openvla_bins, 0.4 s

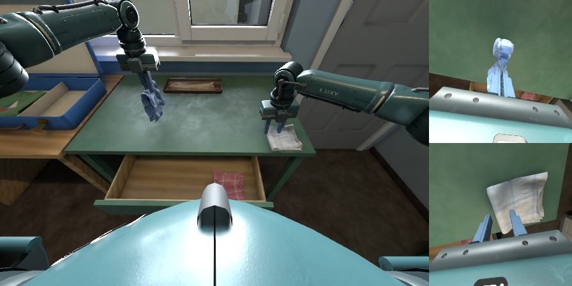R 222 -50 581, 9 64 76, 100 -6 -6, 38. L -236 -197 552, 1 65 76, 100 -2 0, 3. Base. Head 0 50. Camera 1208, 0 -65 -76

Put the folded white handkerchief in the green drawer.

129 130 131 128 127 127 88 138 153 107 128 128 128 12 128 128 128 128 128
